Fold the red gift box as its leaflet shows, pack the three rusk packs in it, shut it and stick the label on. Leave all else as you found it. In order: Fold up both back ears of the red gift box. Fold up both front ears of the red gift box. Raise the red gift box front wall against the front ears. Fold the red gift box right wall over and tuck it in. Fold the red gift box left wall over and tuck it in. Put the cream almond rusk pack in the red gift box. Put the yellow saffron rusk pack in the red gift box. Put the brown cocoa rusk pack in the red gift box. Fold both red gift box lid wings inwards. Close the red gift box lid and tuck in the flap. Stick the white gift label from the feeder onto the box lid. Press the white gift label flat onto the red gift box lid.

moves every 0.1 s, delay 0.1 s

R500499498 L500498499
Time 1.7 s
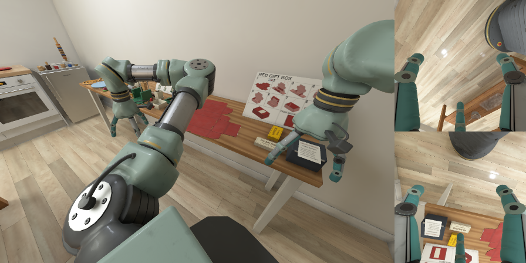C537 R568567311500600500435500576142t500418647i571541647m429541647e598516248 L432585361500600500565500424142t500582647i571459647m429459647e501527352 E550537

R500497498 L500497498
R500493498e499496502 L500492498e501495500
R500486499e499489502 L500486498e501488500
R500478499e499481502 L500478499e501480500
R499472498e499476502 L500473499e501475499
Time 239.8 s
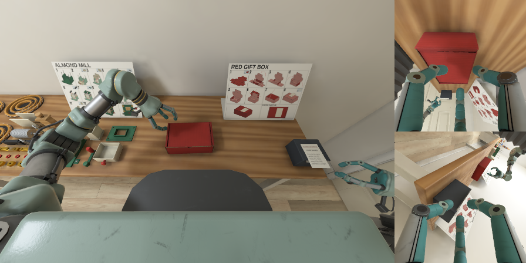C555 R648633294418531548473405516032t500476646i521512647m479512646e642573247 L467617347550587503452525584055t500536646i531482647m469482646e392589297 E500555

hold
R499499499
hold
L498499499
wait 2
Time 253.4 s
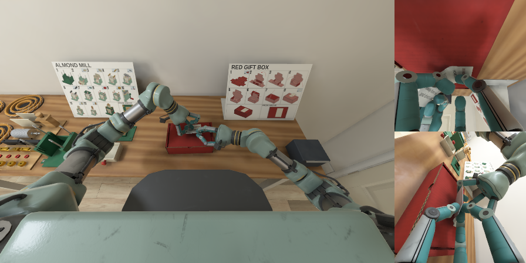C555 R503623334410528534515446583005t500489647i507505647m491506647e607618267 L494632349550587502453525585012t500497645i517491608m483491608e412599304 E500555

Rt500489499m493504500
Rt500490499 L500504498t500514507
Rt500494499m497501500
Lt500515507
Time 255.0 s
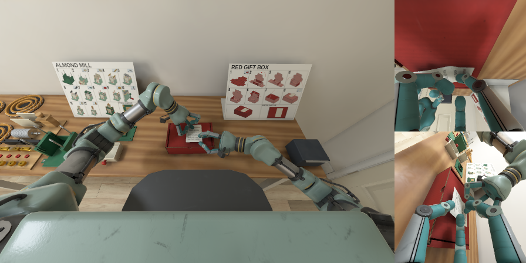C555 R510625327410528534515446583024t500480647i517510647m483510647e616614259 L494631348550586501454525585010t500499647i517490608m483491608e412598304 E500555

R549484503e535466489 L501486485
R552478506e533465490 L503494471t500510503
R554474508e529466490 L503504471t500491497
R554473508 L501509483t500486495
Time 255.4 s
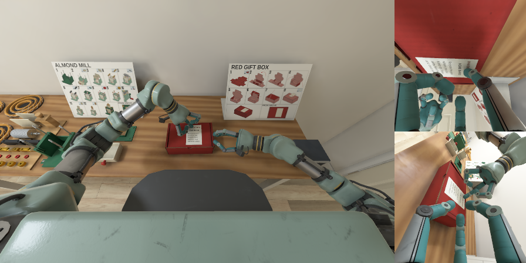C555 R525621328410528534515447583024t500480647i517510647m483510647e625605255 L494628344550587502453525585021t500517653i517490608m483491608e411598303 E500555

R554472509 L500511494t500486494
R551474509 L500512499t500492496
R535482507 Lt500496498
R517490503 L499504498t500499500
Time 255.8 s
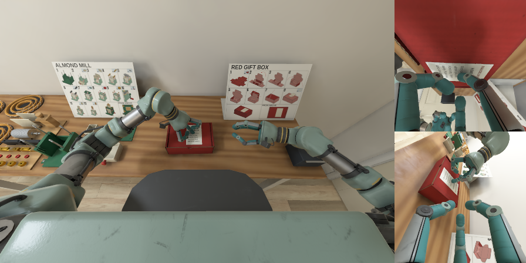C555 R546611332410528534515446583024t500480647i517510647m483510647e635592251 L495632341550587502453525585010t500499646i517490608m483491608e410601301 E500555

L499492498e502500502
L499482495t500503502
L500483480t500503502
L501492465t500501501
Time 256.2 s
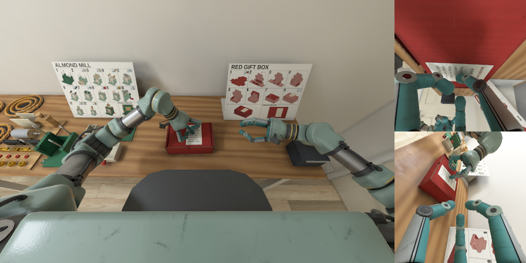C555 R549609333410528534515447583024t500480647i517510647m483510647e635591250 L495629340550587502453525585010t500499646i517490608m483491608e410600301 E500555

L500504466
L499510480
L499512494
L500513499
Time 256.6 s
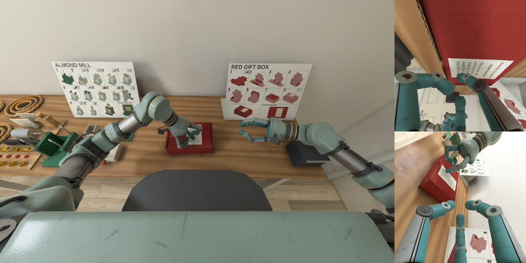C555 R549609333410528534515446583024t500480647i517510647m483510647e635591250 L495629331550587502453525585010t500500647i517490608m483491608e408603298 E500555

L500508500
L499502499t500501500
L499491498
L498479497t500504502
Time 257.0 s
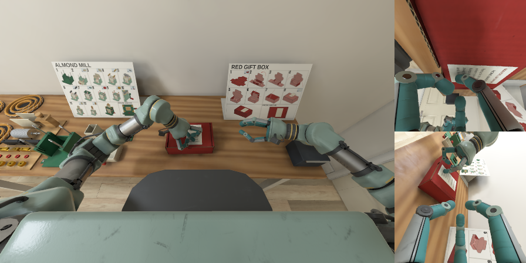C555 R549609333410528534515447583024t500480647i517510647m483510647e635591250 L495632331550587502453525585012t500497645i517490608m483491608e408604297 E500555

L489466498
L477460496t500501501
L459466494
L445474492t500499500
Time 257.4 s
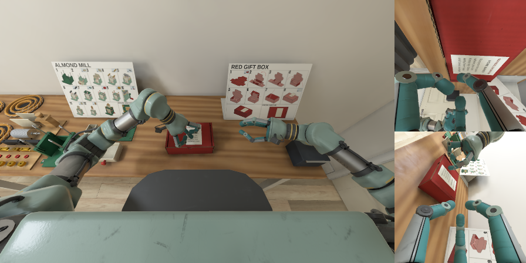C555 R549609333410528534515447583024t500480647i517510647m483510647e635591250 L491621330550587502453525585010t500501647i517490608m483491608e402597299 E500555

L436482491
L433484491
L434484491
L435484491e456479462
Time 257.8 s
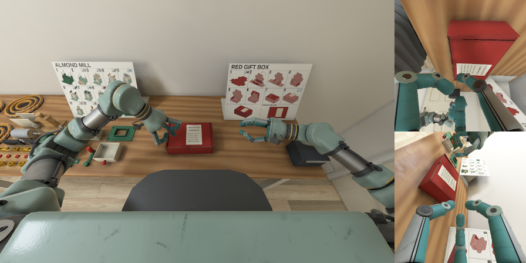C555 R549609333410528534515447583024t500480647i517510647m483510647e635591250 L469615327550587502453525585010t500500647i517490608m483491608e384590288 E500555

L435483491e459477460
L438485491
L457489493
L479494496
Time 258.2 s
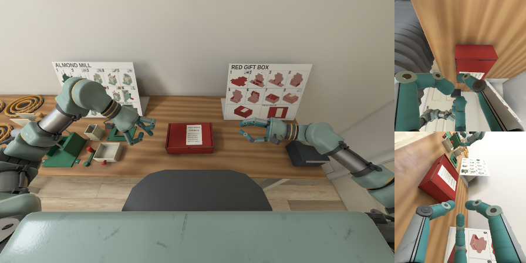C555 R549610333410528534515446583024t500480647i517510647m483510647e635592250 L447610324550587502453525585010t500500647i517490608m483491608e371582274 E500555

hold
L500499500
hold
hold
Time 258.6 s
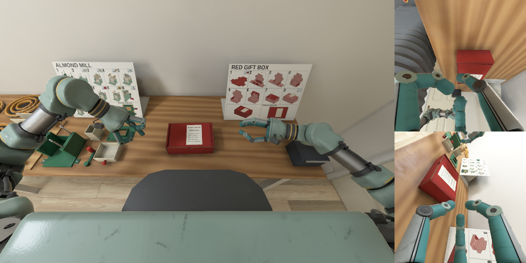C555 R549610333410528534515447583024t500480647i517510647m483510647e635592250 L444609324550587502453525585010t500500647i517490608m483491608e370582273 E500555

hold
hold
hold
hold
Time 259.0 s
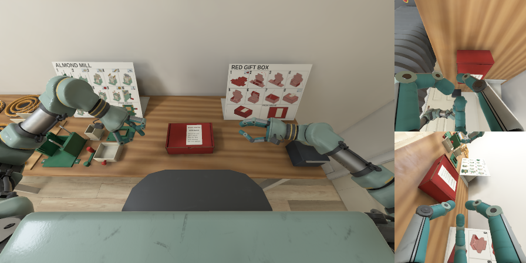C555 R549610333410528534515446583024t500480647i517510647m483510647e635592250 L444609324550587502453525585010t500500647i517490608m483491608e370581273 E500555

hold
hold
hold
hold
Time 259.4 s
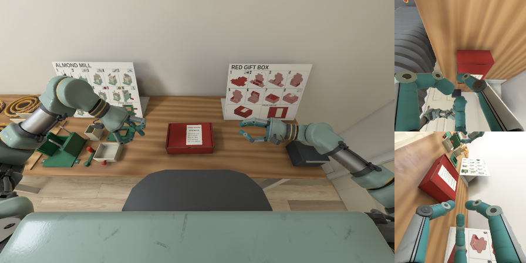C555 R549610333410528534515447583024t500480647i517510647m483510647e635592250 L444609324550587502453525585010t500500647i517490608m483491608e370582273 E500555

hold
hold
hold
hold
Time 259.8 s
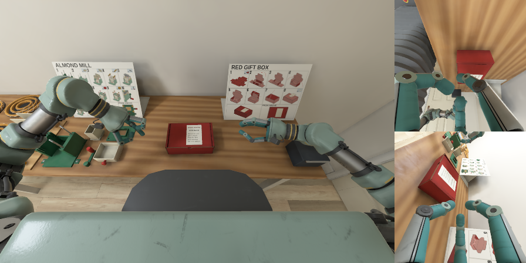C555 R549610333410528534515447583024t500480647i517510647m483510647e635592250 L444609324550587502453525585010t500500647i517490608m483491608e370582273 E500555

done
